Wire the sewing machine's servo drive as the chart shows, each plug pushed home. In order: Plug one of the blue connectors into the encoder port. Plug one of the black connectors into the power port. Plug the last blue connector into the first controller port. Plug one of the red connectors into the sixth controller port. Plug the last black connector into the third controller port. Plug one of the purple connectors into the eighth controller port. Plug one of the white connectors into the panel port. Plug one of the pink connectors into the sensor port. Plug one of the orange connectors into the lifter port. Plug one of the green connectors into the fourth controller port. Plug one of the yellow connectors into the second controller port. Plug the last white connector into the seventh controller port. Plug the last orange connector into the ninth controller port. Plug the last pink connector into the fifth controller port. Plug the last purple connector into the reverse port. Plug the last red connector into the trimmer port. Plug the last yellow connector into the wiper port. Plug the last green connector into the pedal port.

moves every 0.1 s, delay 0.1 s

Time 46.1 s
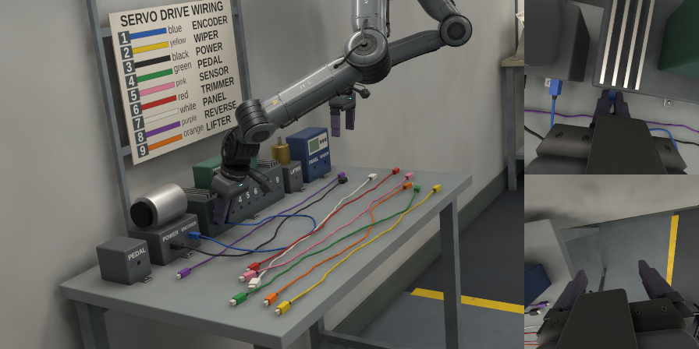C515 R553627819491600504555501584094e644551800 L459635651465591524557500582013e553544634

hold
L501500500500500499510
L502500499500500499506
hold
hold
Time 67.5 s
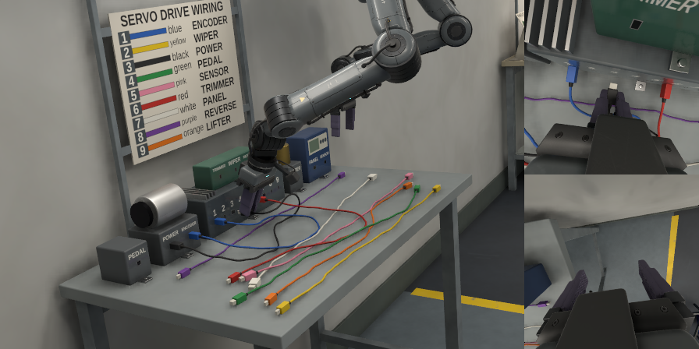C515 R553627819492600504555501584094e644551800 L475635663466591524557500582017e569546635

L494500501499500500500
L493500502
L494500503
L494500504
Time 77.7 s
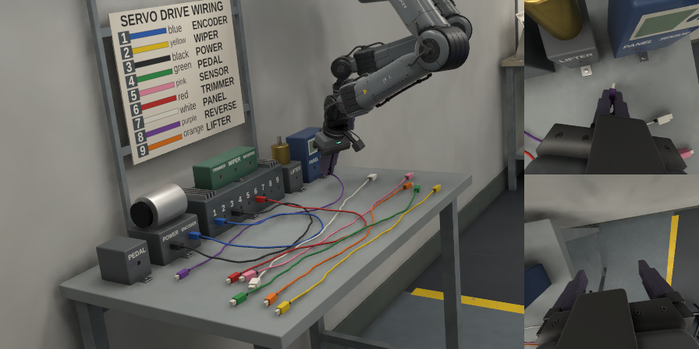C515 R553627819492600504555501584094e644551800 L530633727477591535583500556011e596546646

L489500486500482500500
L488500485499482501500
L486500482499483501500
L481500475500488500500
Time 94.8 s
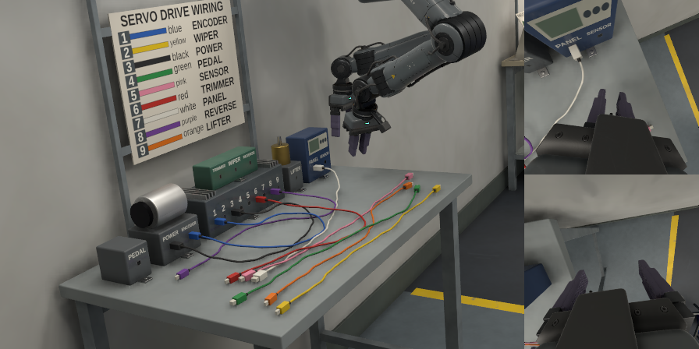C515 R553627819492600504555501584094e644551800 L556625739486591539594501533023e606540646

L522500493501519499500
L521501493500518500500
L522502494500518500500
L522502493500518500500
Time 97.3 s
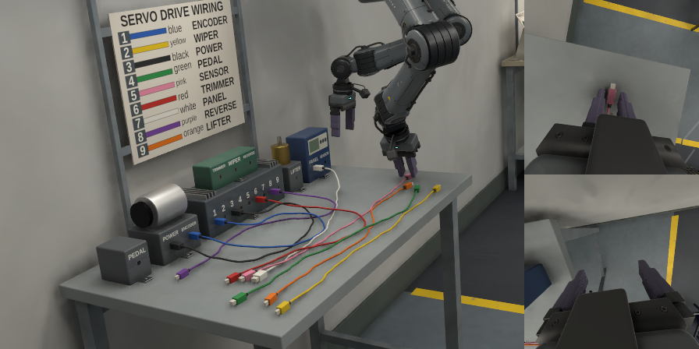C515 R553627819491600504555501584094e644551800 L589642730524591535583500444026e589542637

hold
L499500500500500501474
hold
hold
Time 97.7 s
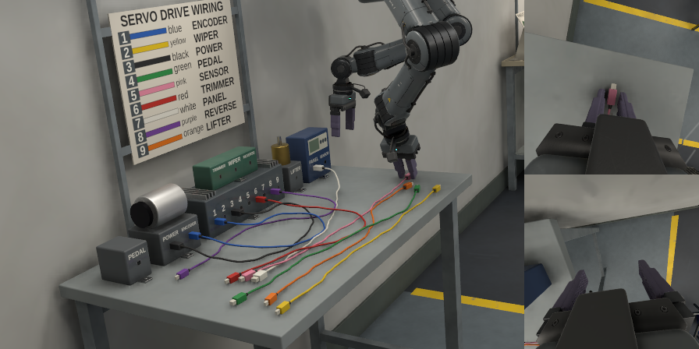C515 R553627819492600504555501584094e644551800 L589643730523591535583500444026e589543638

hold
hold
hold
hold
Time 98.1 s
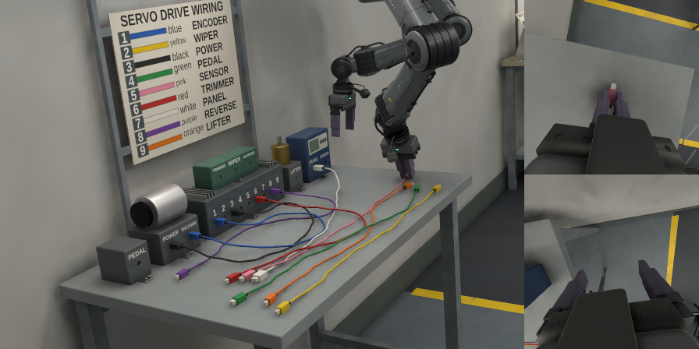C515 R553627819492600504555501584094e644551800 L589643730523591535583500444013e589543638

hold
L500493500e504497498
L499485501500499500500
L498478501500495500500
L497474502500490499500
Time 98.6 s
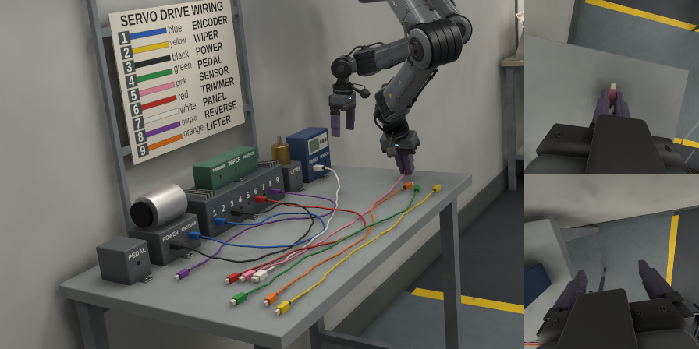C515 R553627819492600504555501584094e644551800 L588639730522591535584500446013e590541637

L495473504500485500500
L492475506500483500500
L489479509500483500500
L486483512500483500500
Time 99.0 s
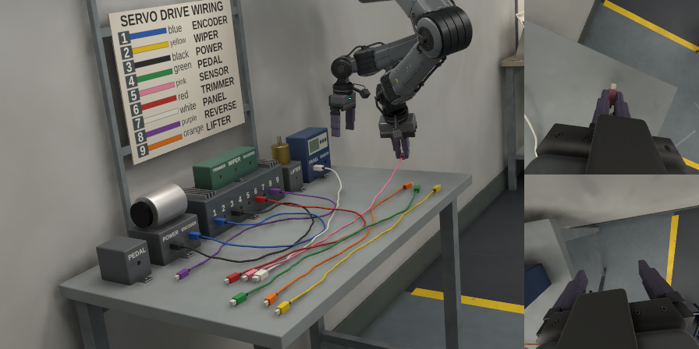C515 R553627819492600504555501584094e644551800 L586627732515591540594500466013e594535632

L484488513500482500500
L482492513500482501500
L482495513500483501500
L482498514500483500500
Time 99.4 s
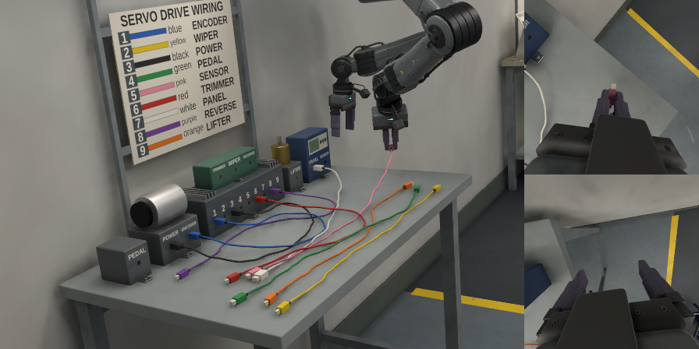C515 R553627819492600504555501584094e644551800 L578622737503591542600500493013e600534635

L482500514500482500500
L482501513500482500500
L483502512500483500500
L482502513500483501500
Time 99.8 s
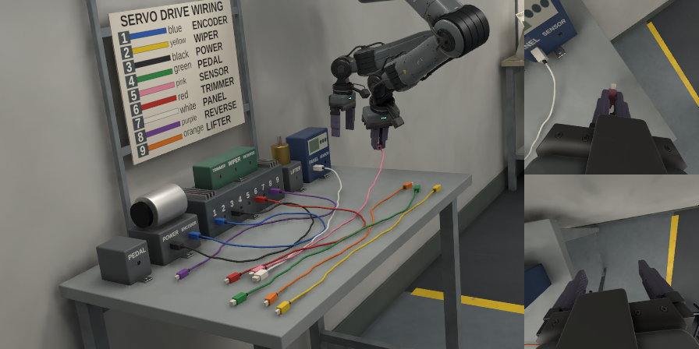C515 R553627819492600504555501584094e644551800 L569622743492591542598499520013e607537643

L482503513500482501500
L483504513500482500500
L482504513500483500500e515508530
L481506512499483500500e513508531
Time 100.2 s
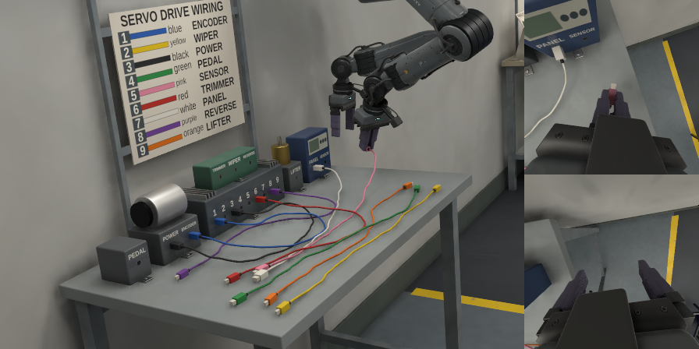C515 R553627819491600504555501584094e644551800 L561624748481591538589500546013e612540653

L482507512499482500500
L482508513500483500500
L481510514500483500500
L480512513500483501500
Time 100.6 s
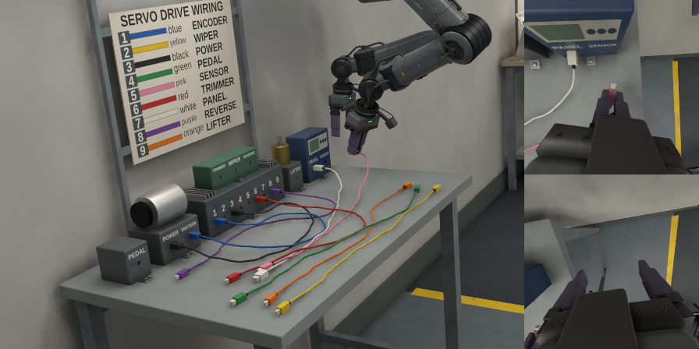C515 R553627819492600504555501584094e644551800 L552627753472591531573500568013e616544668

L482512512500486500500
L485511510500489500500
L488509508500493500500
L492508507500497500500
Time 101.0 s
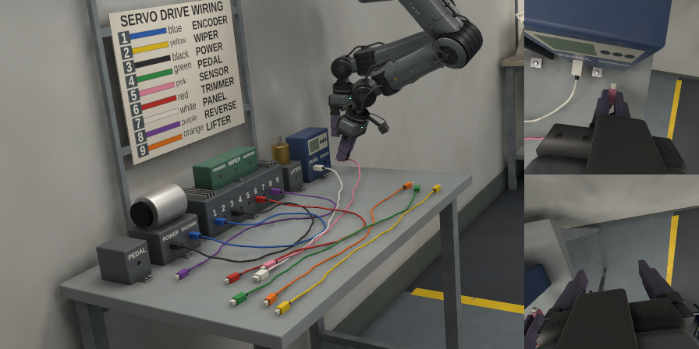C515 R553627819491600504555501584094e644551800 L545633758466591525558500581013e614548681

L494506504
L496503503
hold
hold
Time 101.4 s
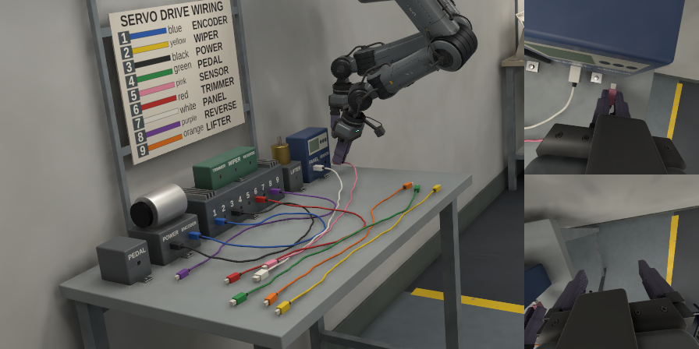C515 R553627819491600504555501584094e644551800 L542635760465591524557500582013e612550684

hold
L497500501499499499500
L493500502499499498500
L492500503
L493500503
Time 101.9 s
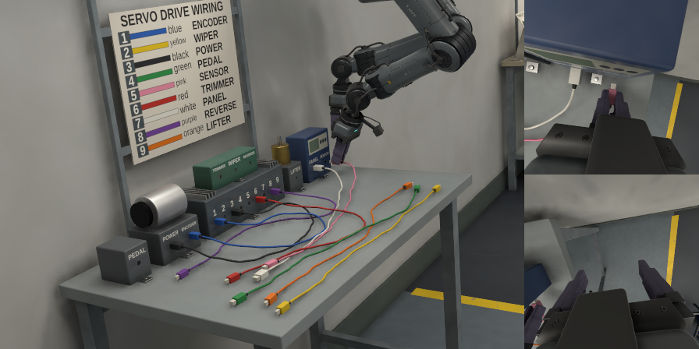C515 R553627819492600504555501584094e644551800 L541635760467591523556500583013e611551686

L494500504
L493500505
L493499505
L494498505
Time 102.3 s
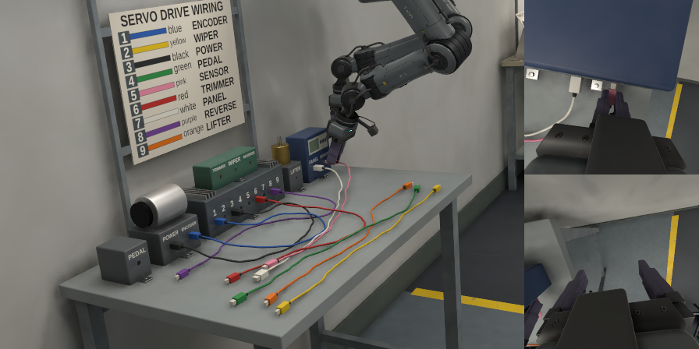C515 R553627819492600504555501584094e644551800 L538635761467592523556500583013e609552688

L494498505500500501500
L494498505
hold
hold
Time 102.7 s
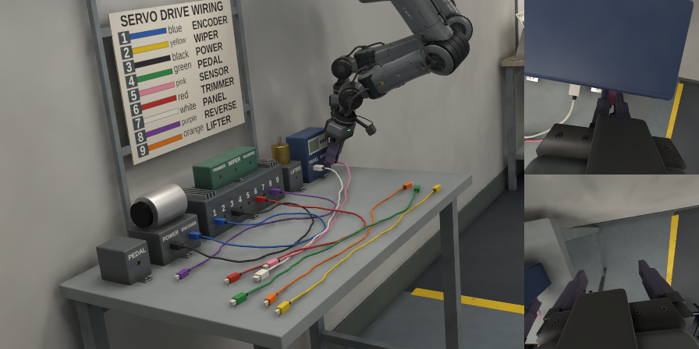C515 R554627818492600504555501584094e644551800 L537635762468592522556500583013e608553689

hold
L493499506502500503500
L491500508503500504500
L489499509503500503500
L488499510503500503500
